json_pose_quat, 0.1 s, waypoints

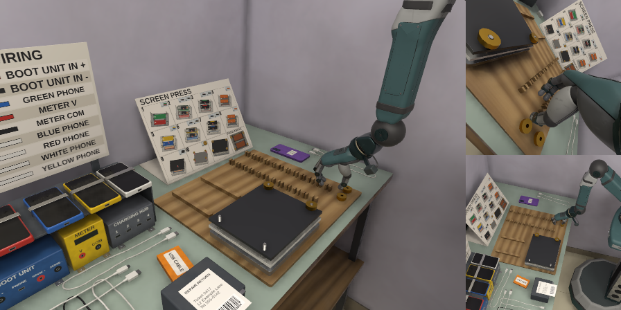R 490 16 72, 7 -19 -98, 96 29 1, 39, tips 15 19 124, 24 74 125, 6 74 125. Base. Camera 82 735 563, 68 -57 -46, -63 -77 1
{"arm": {"position": [0.490, 0.016, 0.072], "rotation": [0.085, 0.594, 0.798, -0.058], "gripper": 0.039, "thumb": [0.015, 0.019, 0.124], "index": [0.024, 0.074, 0.125], "middle": [0.006, 0.074, 0.125]}, "base": [0.000, 0.000, 0.000]}

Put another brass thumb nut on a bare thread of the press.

{"arm": {"position": [0.470, -0.017, 0.062], "rotation": [0.095, 0.603, 0.789, -0.074], "gripper": 0.040, "thumb": [0.015, 0.020, 0.124]}}
